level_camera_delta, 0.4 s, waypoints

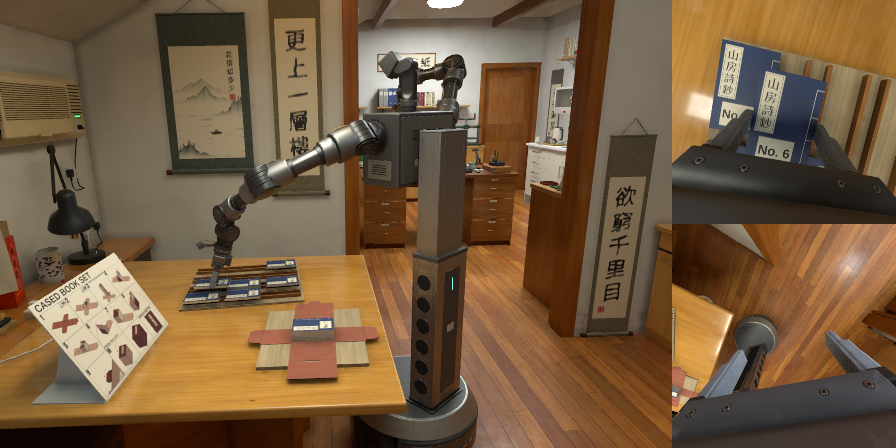R 354 127 2368, 0 100 0, 72 0 69, 110. L -490 638 1637, -32 95 -4, -13 0 99, 84. Base. Camera 706, 0 25 97, 100 2 0

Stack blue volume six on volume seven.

R500500500 L613490404500504499497 B500500500
